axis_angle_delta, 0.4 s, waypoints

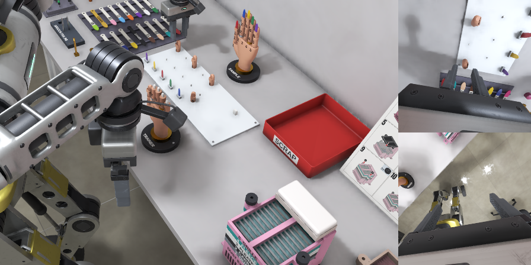R 296 -274 1157, 0 0 -100, 0 -100 0, 110. L 452 521 876, 0 0 -100, -89 -46 0, 32. Base. Camera 334 -767 1758, 11 68 -72, 99 -10 6

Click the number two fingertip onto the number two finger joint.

right position: 0.0 0.0 0.0
left position: -0.1 -0.1 -4.9; rotation: 0.48 -0.58 -0.66 0.7
base: 0.0 0.0 0.0
